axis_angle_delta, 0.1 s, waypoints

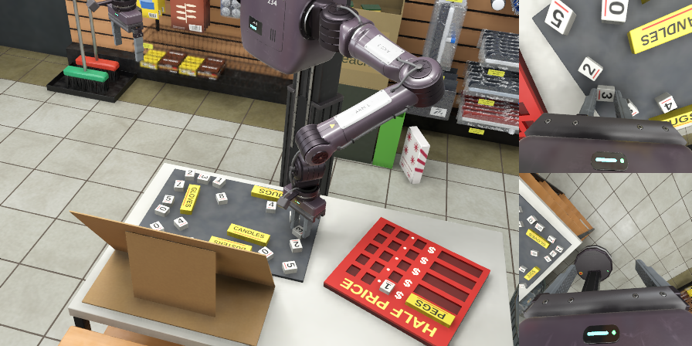R 463 -201 331, 0 0 -100, 0 -100 0, 110. L 333 418 31, 0 0 -100, 6 -100 0, 31. Base. Camera 1156 1171 1084, -52 -59 -62, -77 63 5

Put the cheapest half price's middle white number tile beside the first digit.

right position: 0.0 0.0 0.0; rotation: 0.73 -0.68 0.00 0.1
left position: 0.0 0.3 1.9; rotation: -0.26 -0.25 0.93 0.5; gripper: 2.1
base: 0.0 0.0 0.0
